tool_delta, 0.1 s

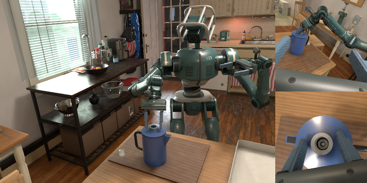R 40 476 837, -9 84 -54, -99 0 17, 55. L 451 294 1043, -97 7 -24, -24 -11 96, 110. Base. Camera 673, -2 34 94, 100 7 0

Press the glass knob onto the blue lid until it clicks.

R500502500500500500503 L500500500
